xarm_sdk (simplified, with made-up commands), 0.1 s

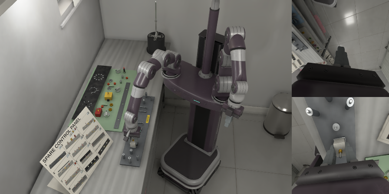R 526 -130 873, -1 -1 -100, 49 -87 0, 31. L 289 331 1143, 21 0 -98, 0 100 0, 0. Base. Camera 1307 664 2309, -55 -47 -69, -63 78 -3
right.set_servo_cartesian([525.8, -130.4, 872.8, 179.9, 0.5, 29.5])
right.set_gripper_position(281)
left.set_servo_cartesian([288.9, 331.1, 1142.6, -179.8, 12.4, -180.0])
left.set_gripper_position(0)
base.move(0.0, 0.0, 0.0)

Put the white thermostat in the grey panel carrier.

right.set_servo_cartesian([526.1, -131.3, 871.9, 180.0, 0.5, 29.6])
right.set_gripper_position(0)
left.set_servo_cartesian([288.9, 331.3, 1142.5, -179.8, 12.5, -180.0])
